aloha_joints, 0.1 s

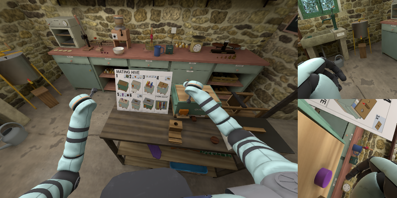R joints 32 37 -20 91 21 -77 7, 603 -368 1118, 35 -74 -58, 90 43 -1, 35, tips 13 7 105, 13 72 105, 5 36 62. L joints 21 12 -6 116 18 -126 133, 497 301 1134, 57 -5 -82, -19 -98 -7, 23, tips 14 -14 91, 14 -64 91, 5 -36 62. Torso joints 432. Base. Head -6 45. Camera 77 -9 1567, 70 -8 -71, -11 -99 0
[0.371, 0.218, -0.101, 2.027, 0.313, -2.199, 2.321, 0.29, 0.014, -0.014, 0.091, 0.014, -0.064, 0.091, 0.005, -0.036, 0.062, 0.564, 0.644, -0.346, 1.588, 0.370, -1.352, 0.121, 0.43, 0.013, 0.007, 0.105, 0.013, 0.072, 0.105, 0.005, 0.036, 0.062, 0.432, 0.000, 0.000, 0.000, -0.110, 0.780]

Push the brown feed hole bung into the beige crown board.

[0.370, 0.217, -0.101, 2.030, 0.312, -2.200, 2.321, 0.29, 0.014, -0.014, 0.091, 0.013, -0.065, 0.092, 0.005, -0.036, 0.062, 0.447, 0.689, -0.309, 1.726, 0.383, -1.378, 0.136, 0.56, 0.013, 0.000, 0.104, 0.012, 0.080, 0.105, 0.005, 0.036, 0.062, 0.432, 0.000, 0.000, 0.000, -0.110, 0.780]
